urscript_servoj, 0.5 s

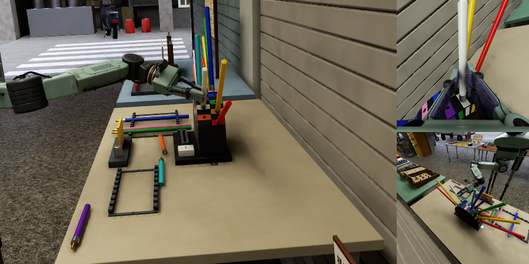R joints 58 98 -86 104 -151 73 117, 931 -145 1031, 86 -40 -32, -51 -66 -56, 15. Torso joints 619. Base. Camera 807 -1560 1351, 7 95 -30, 99 -9 -4
servoj([1.0121, 1.7061, -1.4943, 1.8094, -2.6399, 1.2683, 2.0503])
rq_move(224)
set_torso([0.619])
set_base([0.000, 0.000, 0.0000])

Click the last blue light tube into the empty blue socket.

servoj([1.0137, 1.7145, -1.4966, 1.8119, -2.6331, 1.2678, 2.0546])
rq_move(200)
set_base([0.000, 0.000, -0.0006])
